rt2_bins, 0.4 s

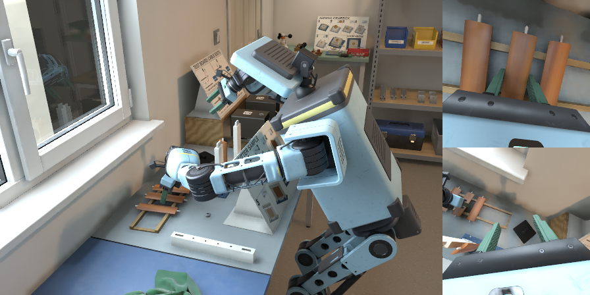R 558 -192 319, 73 13 -67, 48 -80 36, 69. L 651 111 23, 34 0 -94, 4 -100 1, 46. Base. Camera -80 1416 914, 32 -85 -42, -94 -34 -3

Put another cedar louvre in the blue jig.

0 128 128 128 128 128 128 96 123 111 159 85 156 148 175 128 128 128
